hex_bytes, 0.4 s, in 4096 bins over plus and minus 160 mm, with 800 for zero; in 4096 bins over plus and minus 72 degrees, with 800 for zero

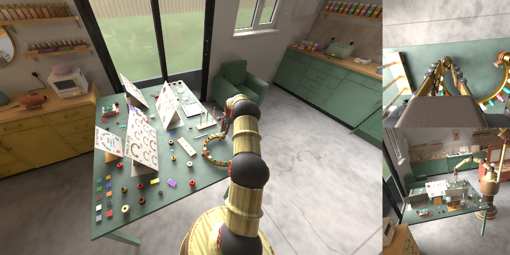R 275 852 779, 0 100 0, 37 0 -93, 28. Base. Camera 950, 0 72 69, 100 0 0

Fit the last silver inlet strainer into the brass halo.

4EF7B961480C8026F5CA3800800800
